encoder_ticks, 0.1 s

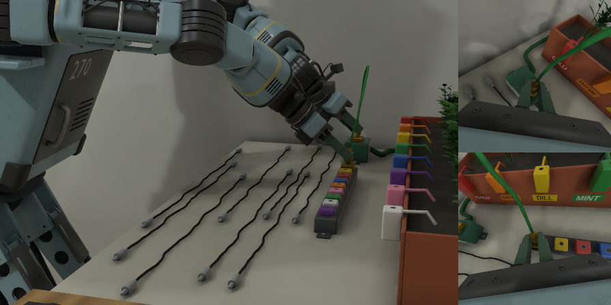R joints 110 -10 -119 63 45 -49 92, 642 114 67, 73 16 -67, 21 -98 0, 14. L joints 118 37 -124 88 39 -60 108, 670 326 86, 66 34 -66, 48 -88 3, 14. Torso joints 436. Base. Camera 605 -1312 386, -15 96 -22, 99 15 0
3299,1936,691,2763,2555,1485,3094,14,3388,2470,640,3044,2493,1369,3274,14,436,0,0,2048

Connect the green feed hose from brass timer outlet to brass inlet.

3255,1885,706,2664,2576,1431,3101,0,3363,2508,660,3043,2466,1455,3196,0,433,0,0,2048
